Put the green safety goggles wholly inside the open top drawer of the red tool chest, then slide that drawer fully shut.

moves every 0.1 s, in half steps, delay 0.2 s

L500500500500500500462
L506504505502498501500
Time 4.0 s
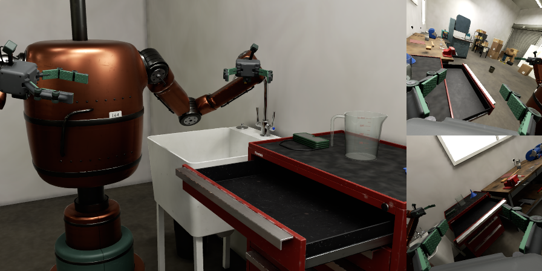C513 R423531517598519505501521402138e309588529 L540538636491519402400496508138e482582721

L519510512506496501500
L538522523513492500500
L560536537523486503500
L576548549532482503500
L590554558537478503500
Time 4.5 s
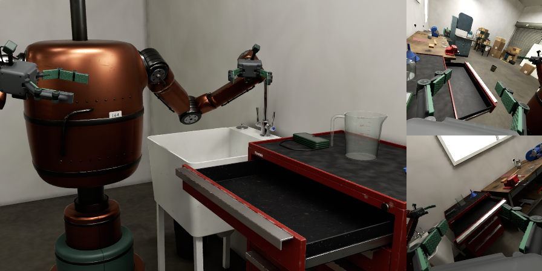C513 R423531517598519505501521402138e309588529 L545541639494524403400495504110e483579723

L597558561539476502500
L599558562541474503500
L600560563543474503500
L599562561543474503500
L599566556543474503500
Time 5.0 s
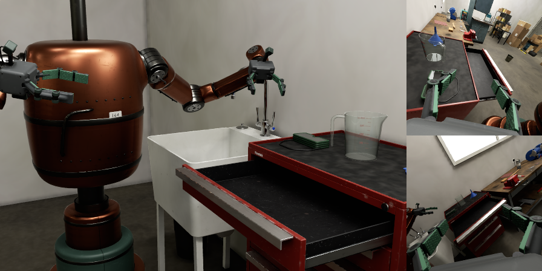C513 R423531517598519505501521402138e309589529 L564553651508549413401494487100e487565729

L599572549541472503500
L594578536541474503500
L584582519538476501500
L565576499530480502500
L545562486520486501500
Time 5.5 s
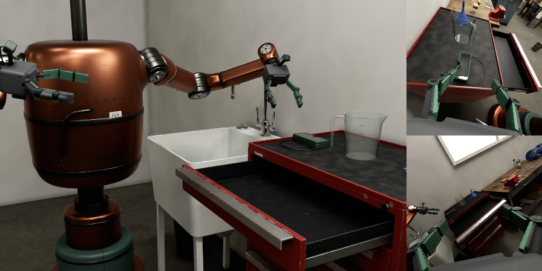C513 R423531517598519505501521402138e309589529 L583567660519571433405497469100e495552731

L524540483512492499500
L510522489
L503508495
hold
hold
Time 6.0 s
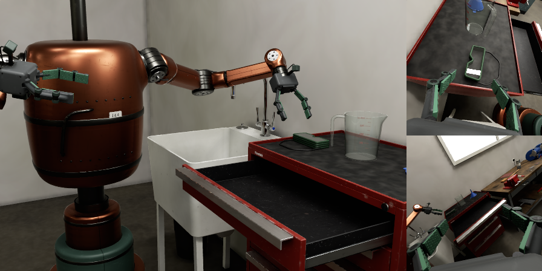C513 R423531517598519505501521402138e309588529 L589576658523577441407500463100e498551729

hold
L499500497
L502510492
L507524481
L513546464
L520562452
L520564447
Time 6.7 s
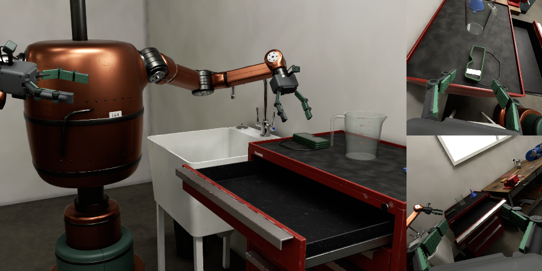C513 R423531517598519505501521402138e309588529 L590578656523577441407500463100e499552728

L518558451
L514546462
L512536472
L506522483
hold
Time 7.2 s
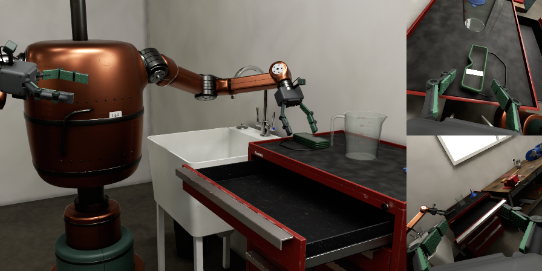C513 R423531517598519505501521402138e309588529 L594590646523577441407500463100e503557724

hold
hold
hold
hold
L500500500499500502460
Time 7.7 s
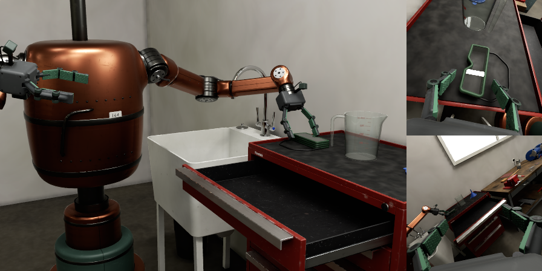C513 R423531517598519505501521402138e309588529 L594592645523577441407500463100e503557723

L500500500499500502460
L500500500500500500460
L500500500500500500465
hold
hold
hold
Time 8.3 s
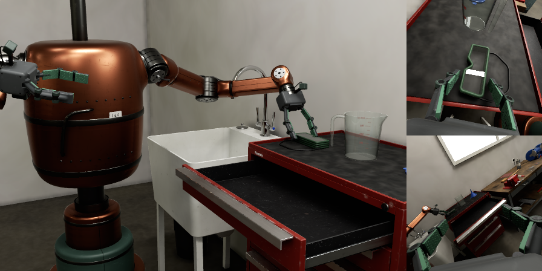C513 R423531517598519505501521402138e309588529 L594592645523577441407500463073e503557723

L498498499500500500493
hold
hold
L500492500
L500480500
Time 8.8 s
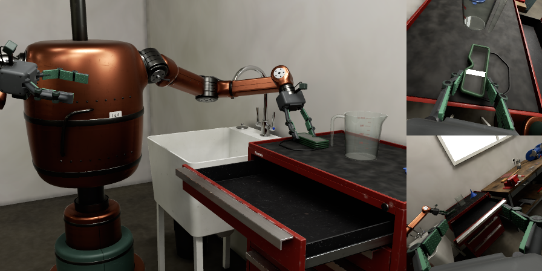C513 R423531517598519505501521402138e309588529 L594592645523577441407500463062e503557723

L500460500
L500438500
L500430500
L500436500
L500454500
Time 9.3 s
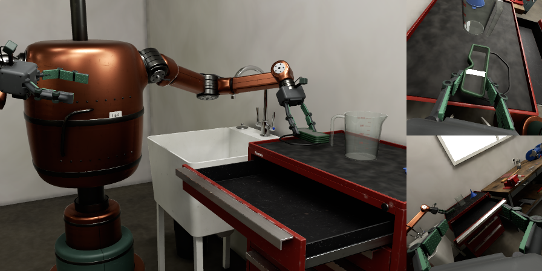C513 R423531517598519505501521402138e309588529 L594584645523577441407500463062e505553724

L500474500
hold
hold
hold
L485500490
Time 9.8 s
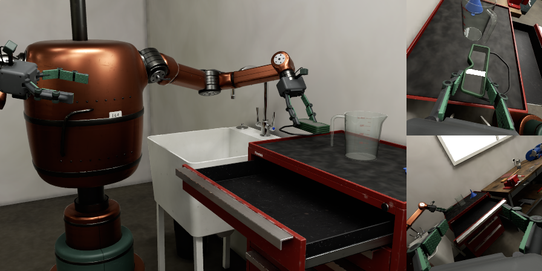C513 R423531517598519505501521402138e309589529 L594578645523577441407500463062e506550724

L469500478e488510505
L440500455500498500500e479512512
L418498437e476512513
L400498419500498500500
L392498408500498500500
L392500399
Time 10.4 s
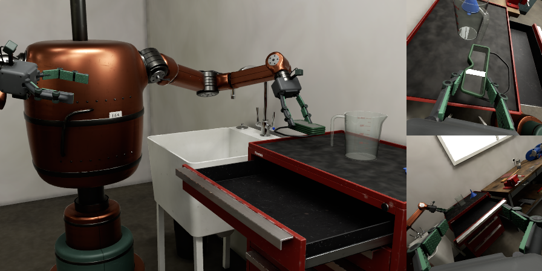C513 R423531517598519505501521402138e309588529 L585578637524578442407500462062e502552726

L394500394497498501500
L400500388497498501500
L404498383497498501500
L414498377499498502500
L422500374500498500500
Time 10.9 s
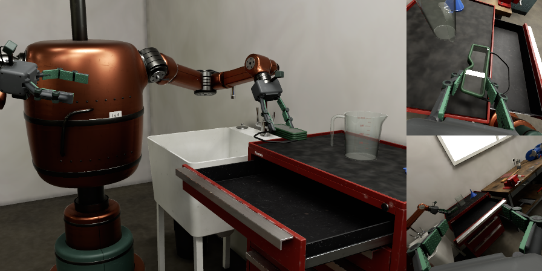C513 R423531517598519505500521402138e309588529 L564578617526577442408501460062e504550725

L432504368500498500500
L438514369500498500500
L446536375497496501500
L452562385
L463594408e563478418
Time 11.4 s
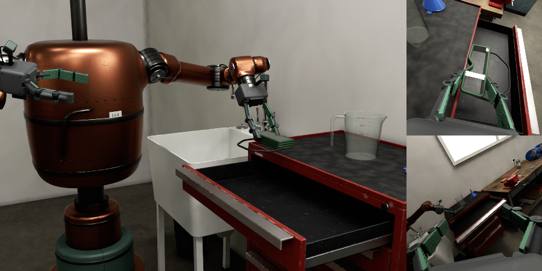C513 R423531517598519505500521402138e309588529 L549580591527578443409501458062e522542711

L472616430500498500500e548508430
L485632459e524538456
L491636478e504566473
L496622494e491568491
L498600499e487562496
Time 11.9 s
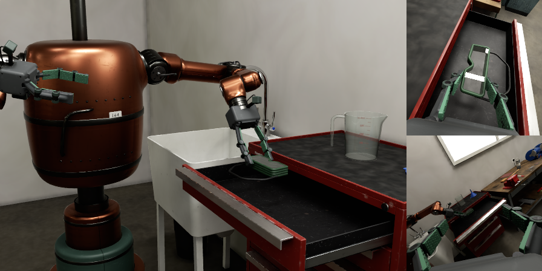C513 R423532517598520505500521402138e309588529 L542600574529577443410501456062e531544698

L499572502e487548500
L499552502e489534499
L499530502e494518504
hold
L500504500
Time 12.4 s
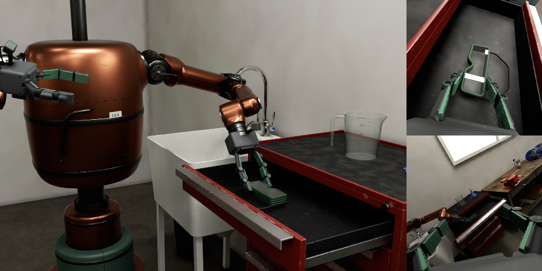C513 R423531517598519505500521402138e309588529 L542618574528577443410501456062e529554697

L500500500500500500500
hold
L500500500
R505506503499498502460 L500500500500500500527
R516518508498498504460
R537538516495494506460
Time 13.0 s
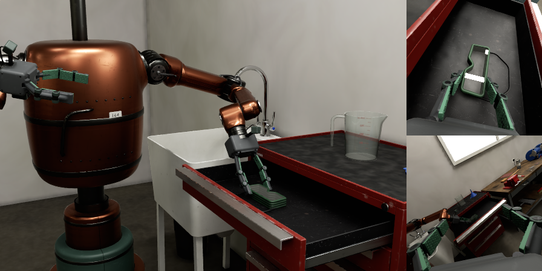C513 R423532517598520505501521402137e309588529 L542619574528577443410500456063e529554697

R559562525492488512460
R578580532488482519460 L499492502
R590594536487478522460 L499478502
R595602538486478524460 L498450504
R596606541483478525460e572500476 L496420507
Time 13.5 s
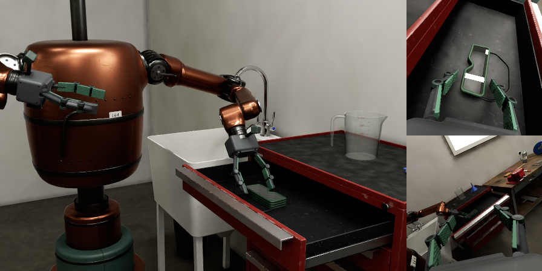C513 R435544521595529512507516402097e315589527 L542618574528577443410500456090e529553698

R598606542483478525460 L496394513
R598606542483478525460 L494378521
R598606540483478525460 L492372534
R598604540483478525460 L492372547
R597606539483476525460 L493378564
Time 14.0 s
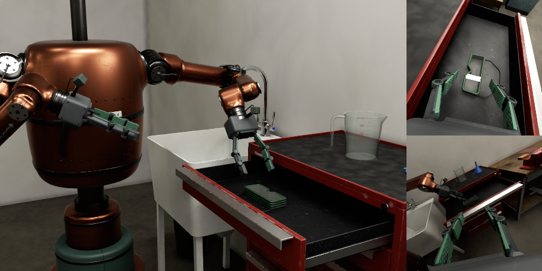C513 R455565529586546522521508403051e331589522 L541598577528577443410500456090e530540701

R596606541483476525460 L495386578
R594610540485478526467e602490493 L498398590
R590612538483478525500e601490499 L498410595
R581616534484480523500e595496507 L499426587
R572616531486482520500 L499444569
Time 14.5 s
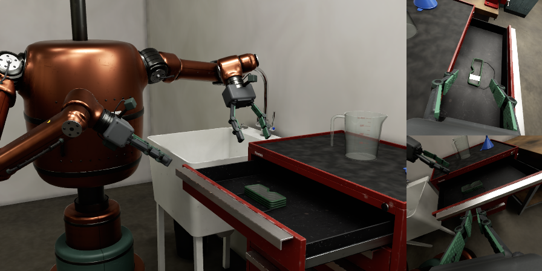C513 R475587537572563529536502407006e350587519 L540575592528577443410500456090e519540715

R558604527490488515500 L500464545
R542582519 L499482524
R525556512
R511530505
hold
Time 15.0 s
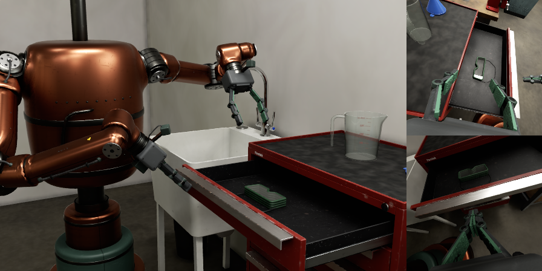C513 R486607542562572531544500410000e362588522 L540567602528577443410500456090e512543721

hold
R500500500
hold
R502500501
R513500506
R525500512
R539500520501500498500
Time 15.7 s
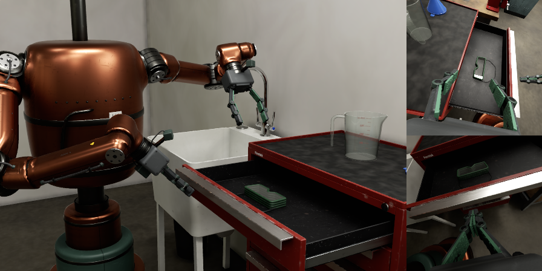C513 R487608543563572531544500410000e363588522 L540567602528577443410500456090e512543721

R552500526
R570498535502500496500
R588498544e577494529
R607498553503500495500e592490539
R616498558e600486545
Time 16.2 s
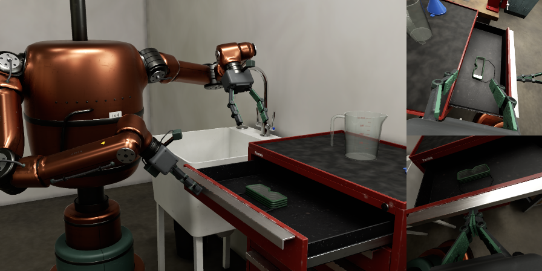C513 R496609547563571531544500410000e373587525 L540567601528577443410500456090e512543721

R620498560501500494500
R618498559501500494500
R618500559501500494500
R618500559503500495500
R618500559503500495500
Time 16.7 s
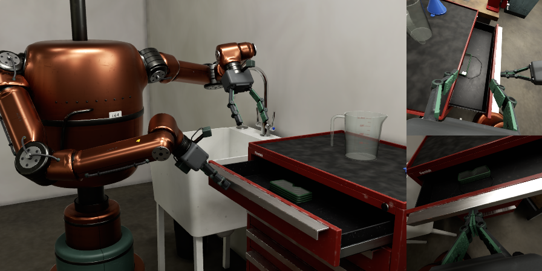C513 R519609558565569532545500410000e393583534 L540567602528577443410500456090e512543721

R616500558503502495500
R609500554
R600500550500502496500
R580500542500500496500
R562500533
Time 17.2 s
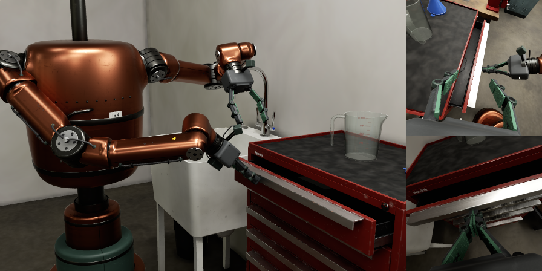C513 R542609570567567534544501410000e413572547 L540567602528577443410500456090e512543721

R546500525
R537500520
R525500512501502498500
hold
hold
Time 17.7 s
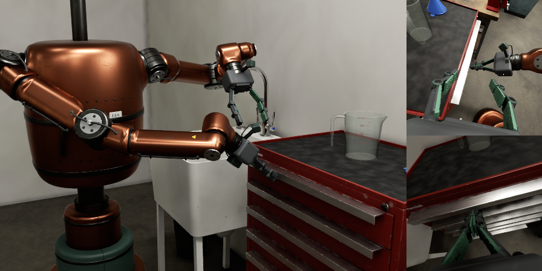C513 R554609576567566534545500411000e423564556 L540568602528577443410500456090e512543721

hold
hold
R494498495501500498540
R478494487501500498540
R447484472500500500540
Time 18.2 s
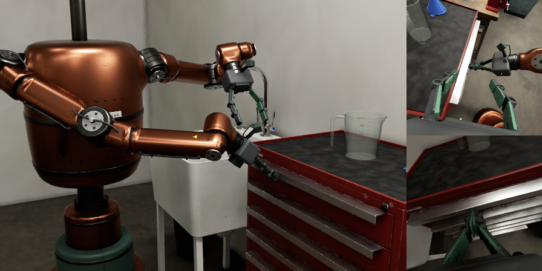C513 R554609576568565534544500410000e422564556 L540567602528577443410500456090e512543721

R416474458500500500540
R400454450500500500540
R401444453500500500532
R422444464
R444452474
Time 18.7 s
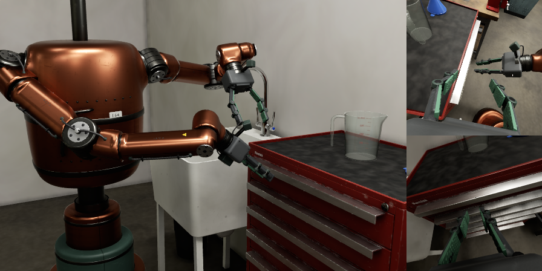C513 R542604569569565533544499410041e409573542 L540567602528577443410500456090e512543721

R465470485
hold
hold
hold
hold
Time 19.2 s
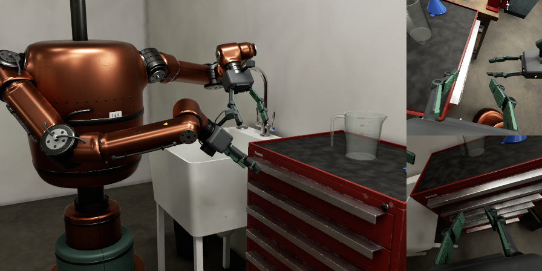C513 R533597565568565533544500410060e403574535 L540567602528577443410500456090e512543721

hold
hold
hold
hold
hold
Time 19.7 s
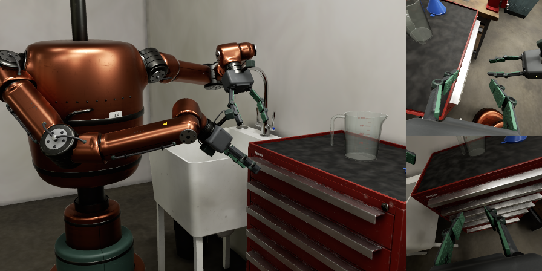C513 R533597565568565533544500410060e403574535 L540568602528577443410500456090e512543721

hold
hold
hold
hold
hold
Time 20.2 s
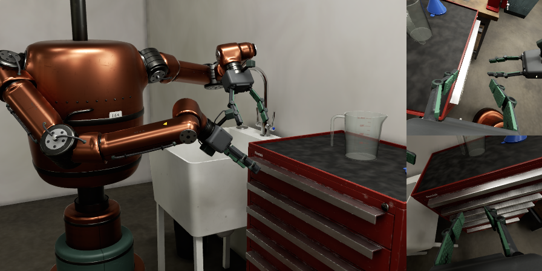C513 R533597565568565533544500410060e403574535 L540568602528577443410500456090e512543721

done
